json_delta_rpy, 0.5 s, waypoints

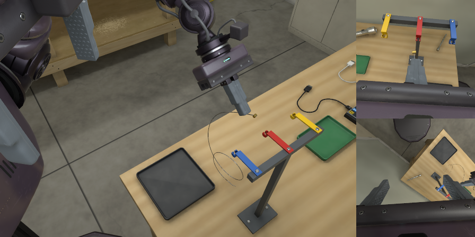R 306 26 589, 0 0 -100, 0 100 0, 110. L 489 290 314, 54 -47 -69, -68 -73 -4, 0. Camera 441 -123 751, -14 64 -76, 98 19 -3

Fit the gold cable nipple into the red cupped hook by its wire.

{"right": {"position": {"x": 1.3, "y": -0.2, "z": -0.3}, "rotation": {"roll": 0.1, "pitch": 0.0, "yaw": 0.0}}, "left": {"position": {"x": 17.3, "y": -19.0, "z": 4.0}, "rotation": {"roll": 0.1, "pitch": 0.2, "yaw": -0.9}}}
